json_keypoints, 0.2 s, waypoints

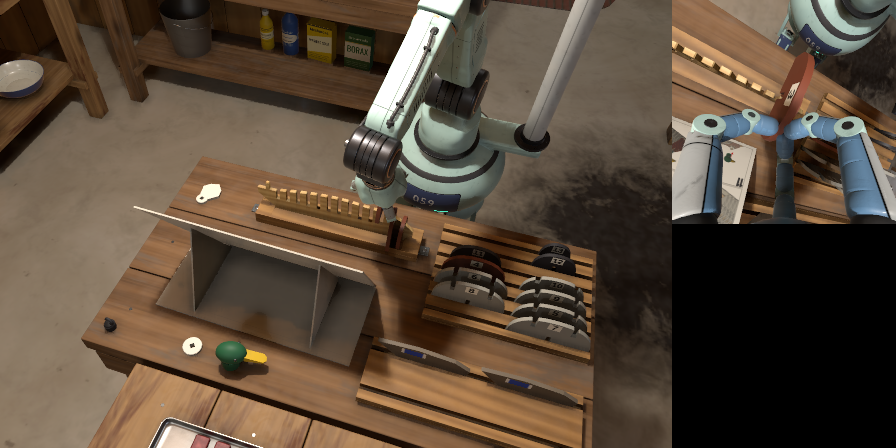R 318 -81 1039, -46 4 -89, 3 100 3, 5, tips 0 -15 132, 7 5 132, -6 5 131. Base. Camera 1077 29 1882, -61 -17 -77, -29 96 2
{"arm": {"points": [373.4, -86.4, 1145.6, 317.9, -93.5, 1038.8, 318.5, -68.9, 1039.6], "thumb": [0.0, -14.9, 132.3], "index": [6.7, 4.8, 131.6], "middle": [-6.2, 4.9, 131.0]}, "base": [0.0, 0.0, 0.000]}

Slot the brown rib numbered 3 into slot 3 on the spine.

{"arm": {"points": [373.8, -86.3, 1131.4, 317.8, -91.2, 1024.9, 318.4, -71.2, 1025.5], "thumb": [0.0, -5.3, 126.1], "index": [4.6, -3.8, 127.4], "middle": [-5.2, -3.7, 127.7]}, "base": [0.0, 0.1, 0.000]}
